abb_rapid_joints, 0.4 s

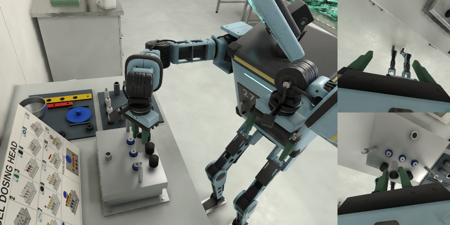R joints 116 19 -77 72 86 -102 37, 592 -106 1002, -1 1 -100, 28 -96 -1, 29. L joints 142 45 -82 122 120 -102 82, 361 176 1122, -1 0 -100, 0 -100 0, 110. Torso joints 409. Base. Camera 882 387 1612, -48 -59 -65, -82 57 8
T_ROB_R: MoveAbsJ [116.2,18.6,-76.6,72.0,86.3,-102.1,36.9], vmax, fine, tool0;
T_ROB_R: g_MoveTo 29.3;
T_ROB_L: MoveAbsJ [141.6,44.9,-81.7,122.0,120.0,-101.9,81.8], vmax, fine, tool0;
T_ROB_L: g_MoveTo 110.0;
Set_torso [408.6];
Set_base [0.0,0.0,0.0];

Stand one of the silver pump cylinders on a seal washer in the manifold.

T_ROB_R: MoveAbsJ [114.3,12.7,-77.9,62.7,83.2,-98.6,33.1], vmax, fine, tool0;
T_ROB_R: g_MoveTo 20.3;
Set_base [0.1,0.0,0.0];
